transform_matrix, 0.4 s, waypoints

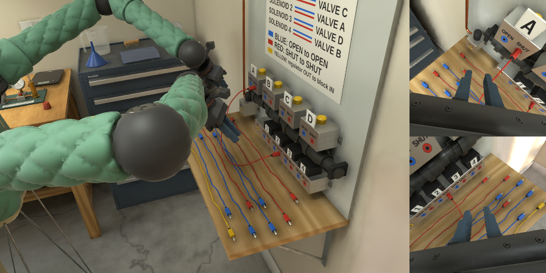R 820 -112 196, 56 -33 -76, -51 -86 0, 23. L 870 160 245, 55 33 -76, 52 -85 0, 23. Base. Camera 519 -927 757, 20 82 -54, 96 -28 -7
right matrix: 0.654 -0.513 0.556 0.820 -0.393 -0.859 -0.329 -0.112 0.646 -0.003 -0.763 0.196; gripper: 0.023
left matrix: 0.651 0.521 0.552 0.870 0.400 -0.854 0.334 0.160 0.645 0.004 -0.764 0.245; gripper: 0.023
base: 0.000 0.000 0.000

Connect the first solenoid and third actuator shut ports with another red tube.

right matrix: 0.383 -0.864 0.325 0.804 -0.662 -0.503 -0.556 -0.271 0.645 -0.002 -0.765 0.168
left matrix: 0.393 0.860 0.325 0.815 0.657 -0.511 0.555 0.202 0.643 -0.004 -0.766 0.177
